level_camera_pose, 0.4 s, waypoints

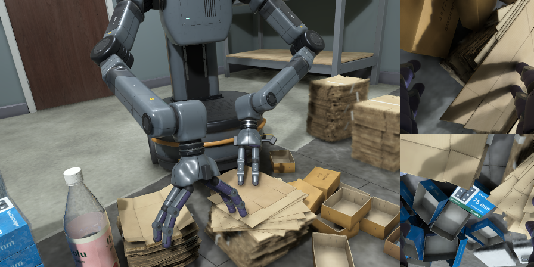R -35 460 582, 5 95 -29, 82 13 56, 151, tips 22 -108 162, 22 108 162, -22 108 162, -22 -108 162. L 117 515 868, -10 84 -54, -16 -55 -82, 151, tips 22 89 176, 22 -87 176, -22 -87 176, -22 89 175. Camera 636, -3 35 94, 100 9 0
R491615396505595471582513556151t500500500i500500500m500500500r500500500 L529629467490584446484445418151t500500500i500500500m500500500r500500500

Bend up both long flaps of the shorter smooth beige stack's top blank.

R491615396504595470582514556151i500498501m500501500r500499500 L531629472490584447484446417151t500498501r500498501
